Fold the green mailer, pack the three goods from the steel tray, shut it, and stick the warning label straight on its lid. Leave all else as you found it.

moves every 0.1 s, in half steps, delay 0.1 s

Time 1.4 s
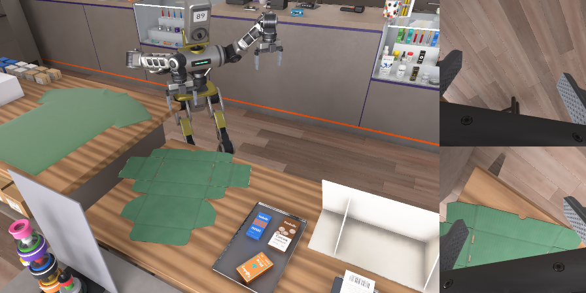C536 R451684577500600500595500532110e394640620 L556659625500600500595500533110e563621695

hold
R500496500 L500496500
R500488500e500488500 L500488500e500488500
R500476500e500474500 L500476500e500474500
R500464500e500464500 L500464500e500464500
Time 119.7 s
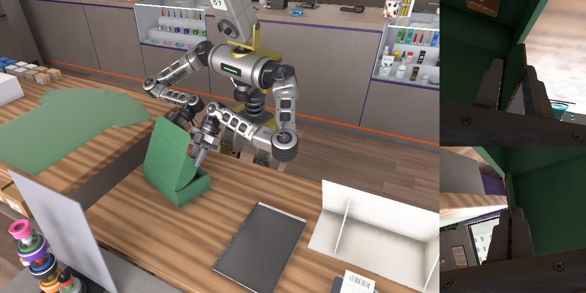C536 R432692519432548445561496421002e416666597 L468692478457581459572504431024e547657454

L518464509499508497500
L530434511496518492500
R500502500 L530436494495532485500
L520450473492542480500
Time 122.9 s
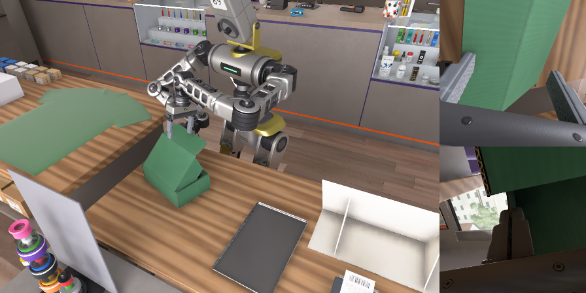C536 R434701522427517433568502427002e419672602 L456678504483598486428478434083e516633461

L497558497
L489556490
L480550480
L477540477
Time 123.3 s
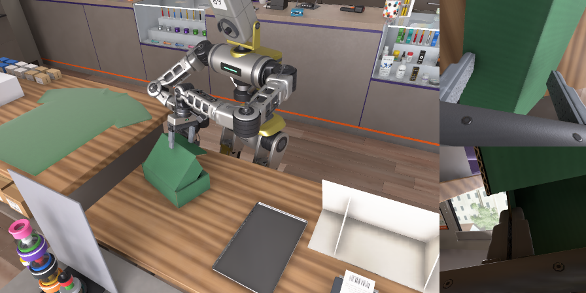C536 R434701522427517433568502426002e419672602 L454689502484598487428479434084e516639461

L494508494
L515474512
L519452518
L515450512e499466497
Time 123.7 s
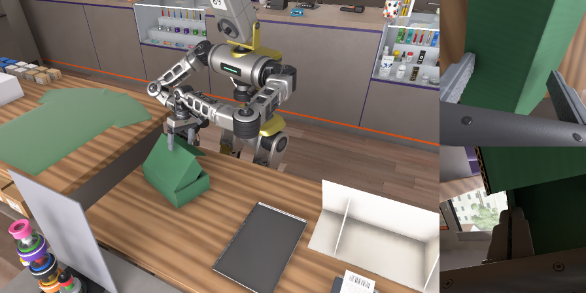C536 R434701522427517434568502426002e419672602 L455686503484598486428479434084e516637461

L506468506e498474499
Le500492500
L500498500
hold
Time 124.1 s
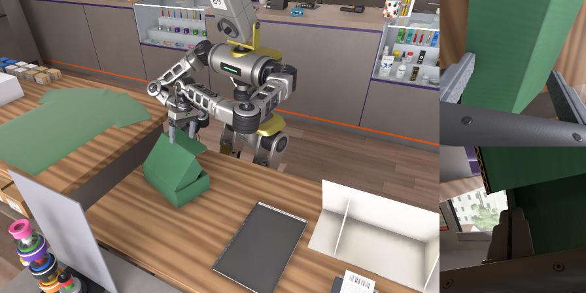C536 R434701522427518434568502426002e419671602 L456681504484598486428479434084e516634461

hold
R499502502500498500516
hold
R500500500
hold
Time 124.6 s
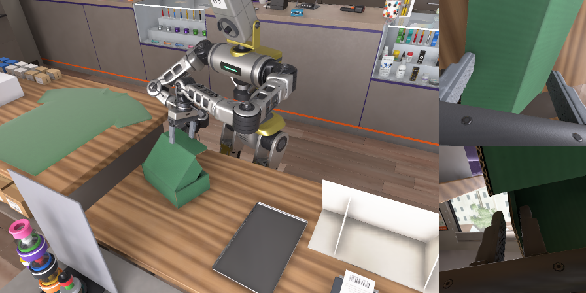C536 R434701523428518433568502427018e419671602 L456681504484598486428479434084e516634461

R504496506501500498500 L500500500498500499474
R522492533501500496500 L503498503494500504500
R532488560507502492500e507520545 L504496506492500512500
R497490563518502479500 L502498505493500508500
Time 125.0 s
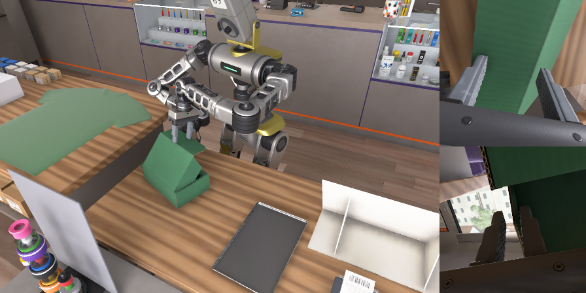C536 R437700527428520433568501427018e420673607 L457681504482597483428475435057e516633461

R453494549528500470500
R443496522534490472500 L498500499500500500500
R458498500538480477500
R467496484539474480500
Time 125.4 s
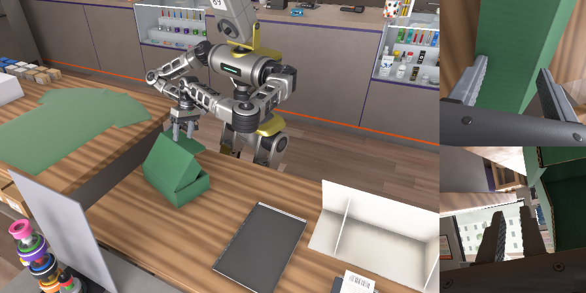C536 R429699536437548438572504430018e414658621 L457681505479596481429472435058e516633461

R468496476538470482482
R470498472536468481500
R472498473536468481500e484436490
R472496473538468482500e485444476
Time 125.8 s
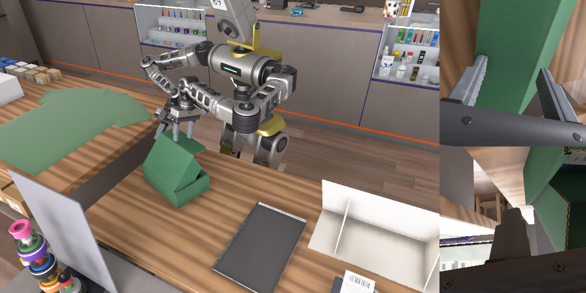C536 R422698530459571443586510451000e410644623 L457681505479596481429472435058e516633461

R472496471538468482500e486452461
R475498468538468482500e487462447
R480500467538468482500
R484500460530462487500
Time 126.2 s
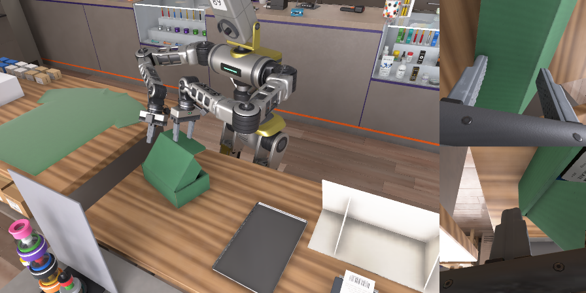C536 R416697523481589459597509476000e407635612 L457681505479596481429472435058e516633461

R489506454520456492500
R494510447513452494500
R498514440508448496500
R501516437505448498500
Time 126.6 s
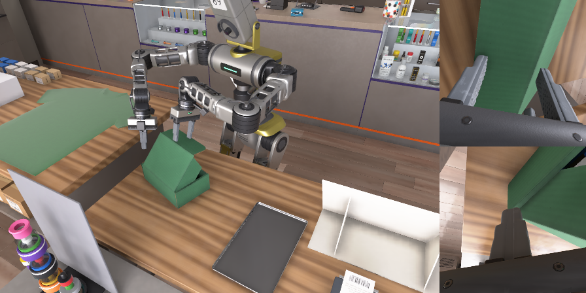C536 R414698512499595469599504510000e407636598 L457681505479596481429472435057e516633461

R503516437505448498500
R501514437504448499500
R501516437504448499500
R510520438504452499500
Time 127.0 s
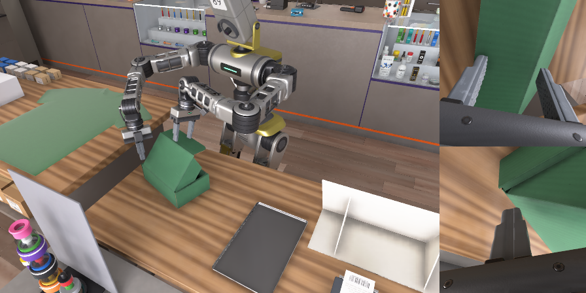C536 R415702498512596475588502547000e411639581 L457681505479596481429472435057e516633461

R520526437504460499500
R543538439502476501500e542516424
R563546444
R561540460
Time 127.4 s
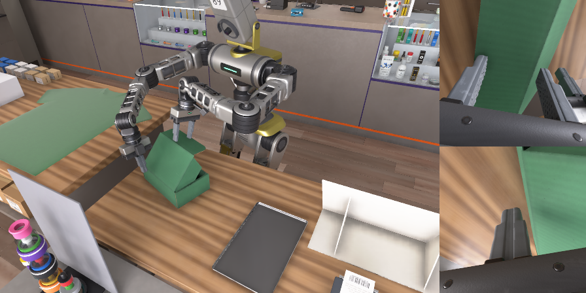C536 R422709485518597482574499568000e420644564 L457681505479596481429472435058e516633461

R548528479
R524514492
R511506498
hold
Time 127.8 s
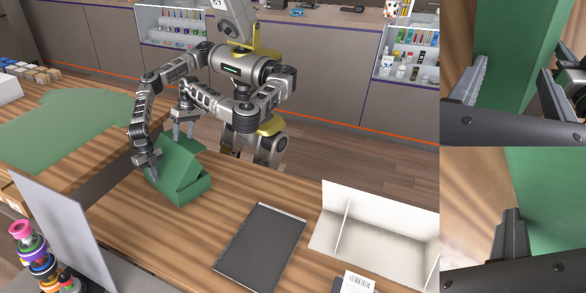C536 R430714481517597481574500567000e423646562 L457681505479596481429472435058e516633461

hold
L500514500499500502500
L500528500
L502534501497500501500
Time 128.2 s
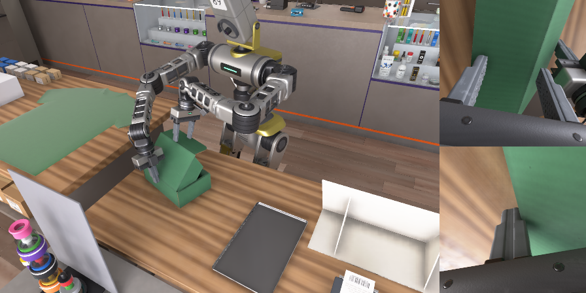C536 R430714481517597481574500567000e423646561 L457683505479596481429472435058e516635461

L502534501497500503500
L499534497496500505500
L496534494494500506496
L492534493493500508500
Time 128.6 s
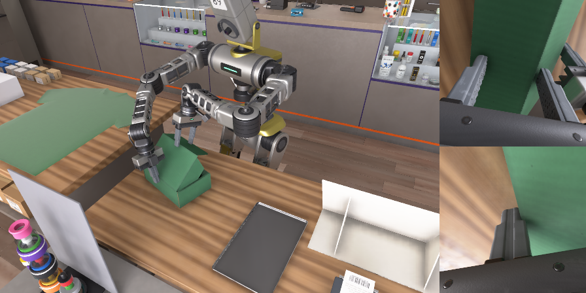C536 R430714481517597481574500567000e423646562 L457689505476595479430468436058e516639461

L492530493493500508494
L491526490493500508500
L491524490494500506495
L491518490494500506500
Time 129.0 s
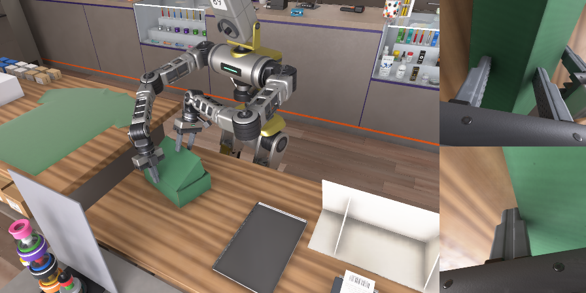C536 R430714481517597481574500567000e423646562 L456695504471592474432462438045e516641462

L491516490493500508500
L494520494490500511500
L499524497486500516500
L502526501483500517500
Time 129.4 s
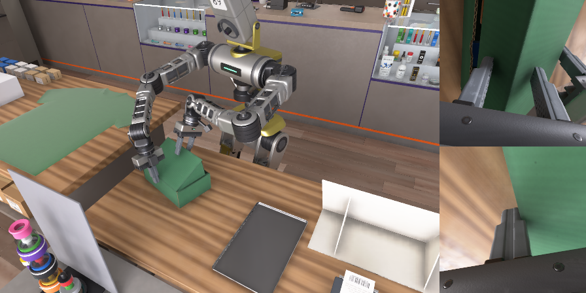C536 R430714481517597481574500567000e423646562 L455699503466589469434454441044e516644462

L504524501486498516506e490510509
L504518501499498502500
L505510504511500487500
L507506505518500479500
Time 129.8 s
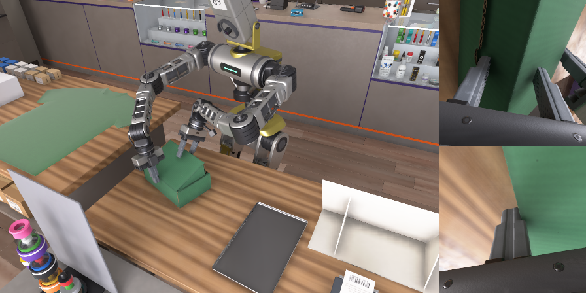C536 R430714481517597481574500567000e423646562 L456703504461585465437448442051e515645463

L508508507521500476511
L510508508525500473500
L509508510530500470500
L509512510531500467500
